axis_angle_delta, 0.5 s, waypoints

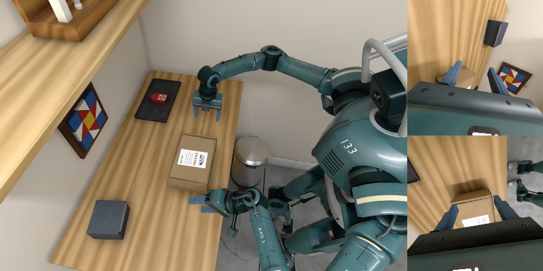R 539 -186 175, 2 -1 -100, -100 2 -2, 80. L 507 184 141, 81 -3 -58, 58 0 81, 60. Base. Camera 434 489 934, 11 -60 -79, -99 -17 0

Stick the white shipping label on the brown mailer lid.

right position: 0.1 -1.9 0.7; rotation: -0.72 0.59 -0.36 0.2
left position: 0.0 0.0 0.0
base: 0.0 0.0 0.0
